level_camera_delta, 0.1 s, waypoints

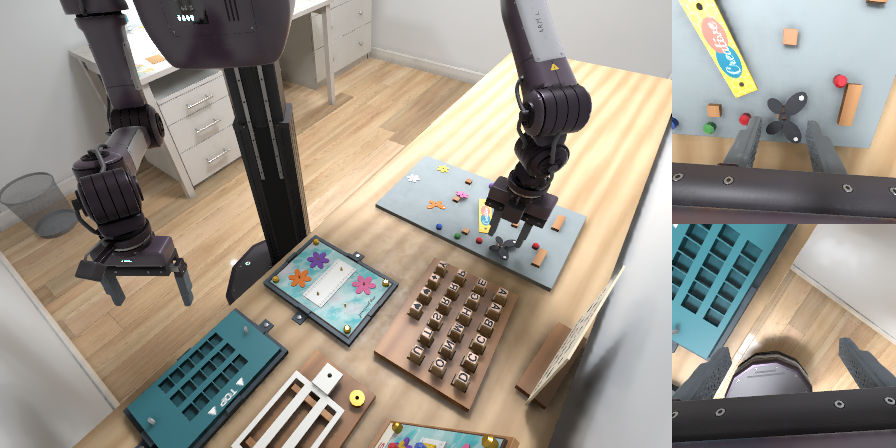R -347 536 356, -6 98 -17, -100 -6 0, 110. L 324 590 519, 0 100 0, 78 0 -63, 45. Base. Camera 646, -4 72 69, 100 5 0

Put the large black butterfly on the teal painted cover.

R500500500502500499500 L499505500500500500500 B500500500
